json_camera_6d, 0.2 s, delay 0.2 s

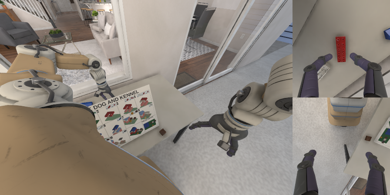R 248 164 384, 0 67 74, -74 -50 45, 126, tips 0 -74 146, 0 74 147. L -283 17 746, 0 66 75, -95 -23 21, 45, tips 0 31 146, 0 -31 147. Base. Head 42 48. Camera 639, 0 -67 -75
{"right": {"position": [0.248, 0.164, 0.384], "rotation": [-0.669, 0.554, -0.496, -0.744, -0.498, 0.446], "gripper": 0.126, "thumb": [0.000, -0.074, 0.146], "index": [0.000, 0.074, 0.147]}, "left": {"position": [-0.283, 0.017, 0.746], "rotation": [-0.309, 0.712, -0.631, -0.951, -0.229, 0.207], "gripper": 0.045, "thumb": [0.000, 0.031, 0.146], "index": [0.000, -0.031, 0.147]}, "base": [0.000, 0.000, 0.000], "head": [0.731, 0.839]}

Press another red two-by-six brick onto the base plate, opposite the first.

{"right": {"position": [0.248, 0.164, 0.384], "rotation": [-0.669, 0.553, -0.497, -0.744, -0.497, 0.447], "gripper": 0.126, "thumb": [0.000, -0.074, 0.146], "index": [0.000, 0.074, 0.147]}, "left": {"position": [-0.283, 0.033, 0.767], "rotation": [-0.311, 0.711, -0.631, -0.950, -0.231, 0.208], "gripper": 0.045, "thumb": [0.000, 0.031, 0.146], "index": [0.000, -0.031, 0.147]}, "base": [0.000, 0.000, 0.000], "head": [0.729, 0.839]}
